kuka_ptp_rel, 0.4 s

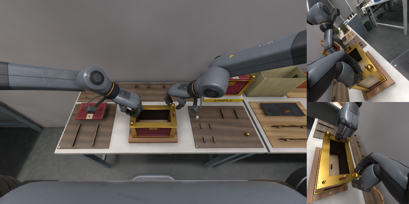R joints 117 70 -136 121 -92 11 -161, 439 -93 931, 0 0 -100, 64 77 0, 24, tips 17 27 123, 25 67 124, 6 67 124, -13 40 67. L joints 90 79 -114 120 -49 30 112, 393 88 927, 1 0 -100, 0 100 0, 0, tips 17 -38 123, 24 -53 124, 6 -53 124, -14 -43 56. Torso joints 661. Base. Head 0 55. Camera 121 0 1405, 57 0 -82, 0 -100 0

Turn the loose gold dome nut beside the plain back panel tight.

R: PTP_REL {A1 -2.36, A2 1.28, A3 3.32, A4 0.25, A5 -1.85, A6 2.46, A7 1.52}
R: GRIP(15.3)
R: SET_thumb({thumb_x 0.0, thumb_y 3.9, thumb_z 0.0})
R: SET_index({index_x 0.2, index_y -4.1, index_z 0.0})
R: SET_middle({middle_x 0.0, middle_y -4.1, middle_z 0.0})
L: PTP_REL {A1 0.16, A2 0.15, A3 0.02, A4 0.11, A5 0.01, A6 0.13, A7 0.08}
SET_torso({t1 -1.2})
